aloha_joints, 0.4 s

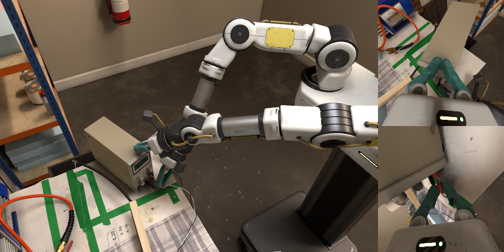R joints 41 80 33 85 -48 -11 76, 599 -236 25, 68 26 -68, -64 -25 -73, 7. L joints -34 88 20 24 -31 14 -12, 633 -281 171, 63 -53 -57, -76 -56 -33, 0. Torso joints 791. Camera 766 251 823, -33 -60 -73, -87 48 0
[-0.592, 1.533, 0.354, 0.420, -0.546, 0.250, -0.217, 0.00, 0.716, 1.391, 0.574, 1.482, -0.841, -0.192, 1.334, 0.10, 0.791]

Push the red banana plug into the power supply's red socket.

[-0.603, 1.590, 0.389, 0.334, -0.538, 0.286, -0.265, 0.00, 0.779, 1.440, 0.647, 1.445, -0.926, -0.131, 1.335, 0.00, 0.790]
